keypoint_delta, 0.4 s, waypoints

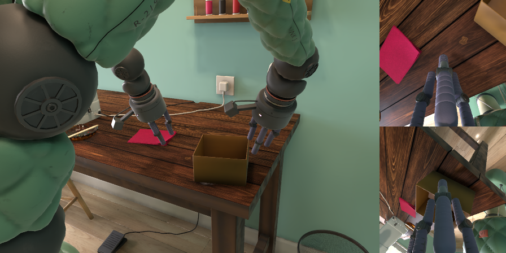R 154 308 621, -14 89 43, 55 43 -71, 37. L -90 324 726, 23 90 37, 78 6 -62, 31. Camera 402, -2 38 92, 100 5 0

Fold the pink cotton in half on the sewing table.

R439450533457484500503501510 L455487594458522436492515473
